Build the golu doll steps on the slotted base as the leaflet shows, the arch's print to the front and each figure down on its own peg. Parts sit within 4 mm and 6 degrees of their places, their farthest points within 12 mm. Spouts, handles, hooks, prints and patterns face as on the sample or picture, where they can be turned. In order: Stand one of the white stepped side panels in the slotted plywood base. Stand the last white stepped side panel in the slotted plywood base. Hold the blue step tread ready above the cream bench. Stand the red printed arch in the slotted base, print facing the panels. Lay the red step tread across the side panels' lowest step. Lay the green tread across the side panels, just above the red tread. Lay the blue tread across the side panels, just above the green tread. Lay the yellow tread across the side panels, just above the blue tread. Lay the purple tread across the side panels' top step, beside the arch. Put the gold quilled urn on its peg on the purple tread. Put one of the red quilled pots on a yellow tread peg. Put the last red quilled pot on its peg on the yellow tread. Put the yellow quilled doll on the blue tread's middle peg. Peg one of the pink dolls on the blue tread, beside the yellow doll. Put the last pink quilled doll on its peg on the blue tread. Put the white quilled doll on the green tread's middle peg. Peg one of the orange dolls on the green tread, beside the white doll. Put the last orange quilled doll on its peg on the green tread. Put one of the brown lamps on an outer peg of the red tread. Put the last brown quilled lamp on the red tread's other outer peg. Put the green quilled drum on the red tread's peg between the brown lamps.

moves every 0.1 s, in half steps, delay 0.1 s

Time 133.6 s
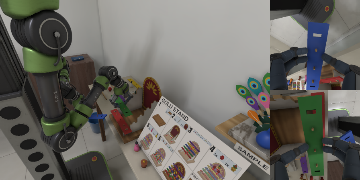C529 R479626423496600500413497452032t500476629i512525631m488525631e424606350 L419649425526594480540508591031t500524629i512475631m488476631e359597497

R536556472
R522544489
hold
hold
hold
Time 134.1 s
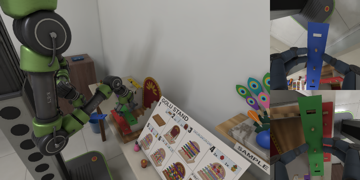C529 R485635418499600500413499451032t500476629i512525631m488525631e418605345 L419649425526594480540508591031t500524629i512475631m488476631e359597497

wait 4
R498500501
hold
hold
R500500500
hold
hold
R504502501
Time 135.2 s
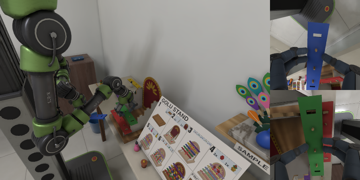C529 R485635418499600500413500451032t500476629i512525631m488525631e418605345 L419649425526594480540508591031t500524629i512475631m488476631e359597497

R509506505
R509510505500498500500
R507512504
R503514503
R500514500
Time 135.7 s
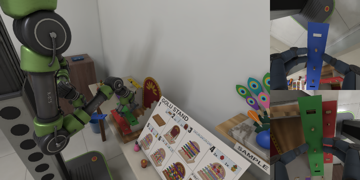C529 R486637419499600500413499451032t500476629i512525631m488525631e418605346 L419649425526594480540508591031t500524629i512475631m488476631e359597497

hold
R499508498
hold
hold
hold
